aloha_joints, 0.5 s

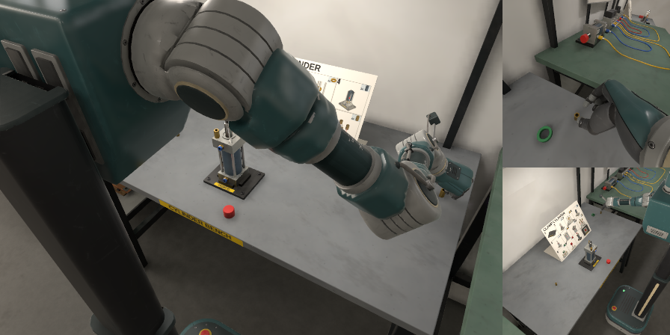R joints 26 37 -35 58 -1 -52 121, 611 -447 66, 46 6 -89, 12 -99 0, 11, tips 15 28 124, 15 66 126, 6 43 74, -10 40 66, -22 39 59. Torso joints 899. Base. Camera -219 -387 771, 61 42 -67, 52 -85 -6
[0.450, 0.644, -0.605, 1.015, -0.011, -0.910, 2.118, 0.12, 0.015, 0.028, 0.124, 0.015, 0.066, 0.126, 0.006, 0.043, 0.074, -0.010, 0.040, 0.066, -0.022, 0.039, 0.059, 0.899, 0.000, 0.000, 0.000]

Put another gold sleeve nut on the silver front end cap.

[0.472, 0.612, -0.606, 0.939, -0.031, -0.879, 2.130, 0.13, 0.014, 0.027, 0.124, 0.015, 0.067, 0.125, 0.006, 0.043, 0.073, -0.010, 0.040, 0.066, -0.021, 0.039, 0.059, 0.899, 0.000, 0.000, 0.000]
